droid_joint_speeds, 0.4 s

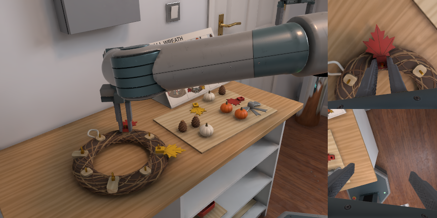R joints 98 55 -81 118 -78 101 -96, 512 -288 280, -1 0 -100, -34 -94 0, 128. L joints 80 64 -93 85 87 -78 -14, 604 520 54, 0 0 -100, -58 -81 0, 21. Torso joints 689. Base. Camera -156 850 576, 73 -48 -49, -57 -82 -5

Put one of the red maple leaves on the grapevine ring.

[0.00, 0.00, 0.00, 0.00, 0.00, 0.00, 0.00, 0.00, 0.00, 0.00, 0.00, 0.00, 0.00, 0.00, 0.00, 1.00, 0.000, 0.000, 0.000, 0.000]
